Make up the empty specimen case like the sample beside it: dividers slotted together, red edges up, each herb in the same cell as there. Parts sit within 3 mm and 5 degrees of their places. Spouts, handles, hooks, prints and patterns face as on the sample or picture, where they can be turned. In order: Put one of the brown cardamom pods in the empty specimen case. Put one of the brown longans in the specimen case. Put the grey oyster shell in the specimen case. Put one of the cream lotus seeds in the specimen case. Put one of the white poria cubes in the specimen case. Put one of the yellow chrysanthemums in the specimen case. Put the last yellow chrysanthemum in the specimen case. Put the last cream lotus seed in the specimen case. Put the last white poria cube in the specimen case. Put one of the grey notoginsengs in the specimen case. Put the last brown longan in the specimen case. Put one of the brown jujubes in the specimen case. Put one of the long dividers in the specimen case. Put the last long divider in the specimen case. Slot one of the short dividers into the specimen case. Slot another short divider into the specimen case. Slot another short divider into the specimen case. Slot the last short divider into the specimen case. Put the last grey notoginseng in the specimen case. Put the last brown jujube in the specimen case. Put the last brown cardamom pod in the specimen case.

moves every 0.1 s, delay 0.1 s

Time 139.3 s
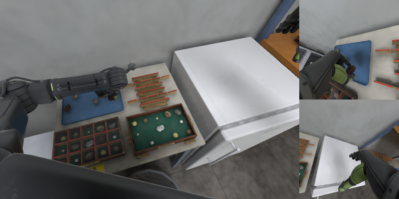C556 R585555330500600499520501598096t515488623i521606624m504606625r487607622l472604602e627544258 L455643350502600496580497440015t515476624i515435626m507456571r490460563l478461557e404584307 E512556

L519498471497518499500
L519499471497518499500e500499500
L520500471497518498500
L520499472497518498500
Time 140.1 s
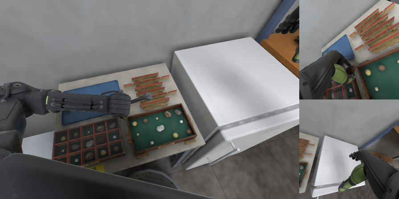C556 R585555330500600499520501598096t515488623i521606624m504606625r487607622l472604602e627544258 L472643325501599488537488408015t515476624i515435626m507456571r490460563l478461557e404586305 E512556

L520500471497517498500e508503504
L520501471497518498500e509503504
L519502472497518498500e510505503
L519505471497518498500e511507502
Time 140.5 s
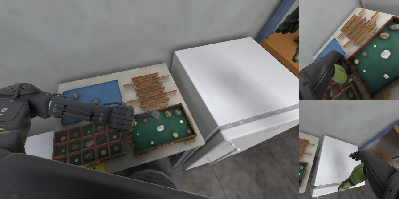C556 R585555330500600499520501598096t515488623i521606624m504606625r487607622l472604602e627544258 L481643313499599484511484402015t515476624i515435626m507456571r490460563l478461557e407587307 E512556

L518509472498518498500
L516514475498517499500
L511522483498514499500
L505528492499510499500
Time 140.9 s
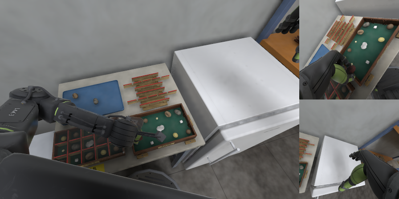C556 R585555330500600499520501598096t515488623i521606624m504606625r487607622l472604602e627544258 L489647301496598481484481403015t515476624i515435626m507456571r490460563l478461557e412591307 E512556

L501525497
L499517499e499503498
L499508499
L499502500500500500500
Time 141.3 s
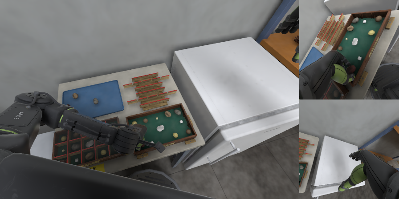C556 R585555330500600499520501598096t515488623i521606624m504606625r487607622l472604602e627544258 L490658299495598480476480405015t515476624i515435626m507456571r490460563l478461557e412594305 E512556

Lt500497500i500503499l501500499
hold
hold
Lt500498500i500502500
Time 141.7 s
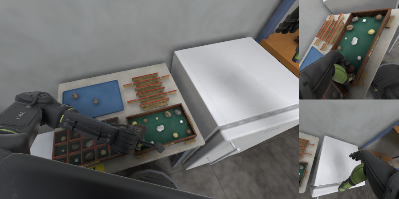C556 R585555330500600499520501598096t515488623i521606624m504606625r487607622l472604602e627544258 L490658299495598480475480405011t515473624i515438625m507456571r490460563l479461557e412594305 E512556

Lt500499500i500501500
L499498499t500501500i500499500
L499497500t500502500i500498500
L500497500
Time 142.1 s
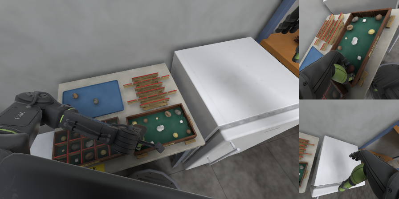C556 R585555330500600499520501598096t515488623i521606624m504606625r487607622l472604602e627544258 L490658299495598480475480405011t515473625i515438625m507456571r490460563l479461556e412594305 E512556

L500495499
L499490499t500498500
L499485499i500498500m500500501r500500501l500500501
L500481499m500500502r500500502l500500502
